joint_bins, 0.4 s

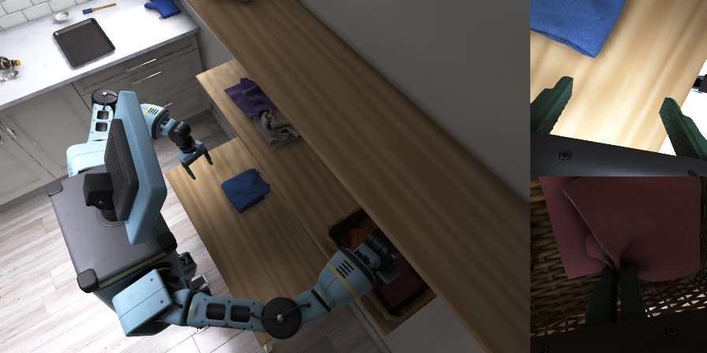R joints 109 45 -88 52 76 -102 2, 565 -514 1183, 5 -24 -97, 1 -97 24, 6. L joints 74 76 -87 128 83 -57 -25, 325 263 954, 10 -39 -92, -97 -26 0, 90. Torso joints 517. Base. Camera 158 -553 2236, 26 43 -87, 85 -53 -1

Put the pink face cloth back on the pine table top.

129 128 129 126 129 128 126 8 128 128 128 128 128 128 128 209 128 128 128 128
